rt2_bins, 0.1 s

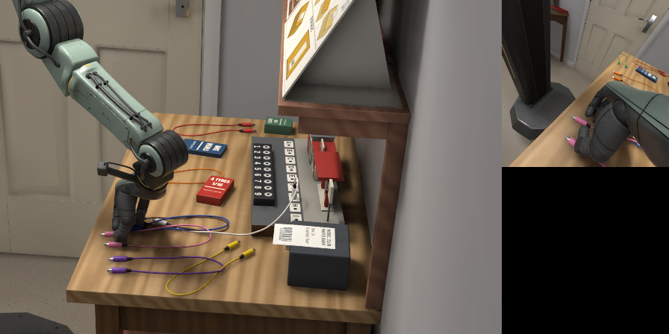R 339 -261 -1, -27 -12 -96, -8 99 -10, 12, tips 22 34 128, 23 77 130, 8 53 89, -13 48 79. Camera 402 -1720 866, 12 89 -44, 99 -11 5

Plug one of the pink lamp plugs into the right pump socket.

0 128 128 128 128 128 128 228 128 128 128 128 128 129 128 128 128 128 128 128
